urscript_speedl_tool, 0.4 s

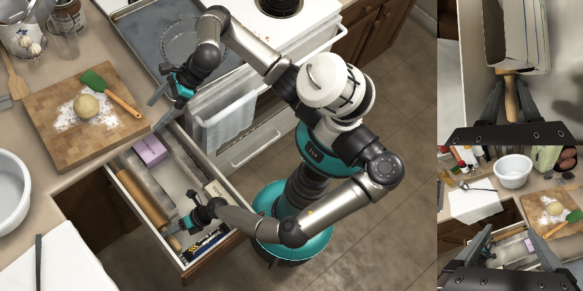R -130 1113 684, -61 74 -28, -26 15 95, 80. L -110 1555 489, -71 69 -15, 57 69 45, 32. Camera 1585, 3 88 47, 100 -4 0

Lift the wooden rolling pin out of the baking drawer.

speedl(in_tool([0.000, 0.000, 0.000, 0.00, 0.00, 0.00]), a=5) # right
rq_move(1) # right
speedl(in_tool([0.000, 0.000, 0.000, 0.00, 0.00, 0.00]), a=5) # left
rq_move(254) # left
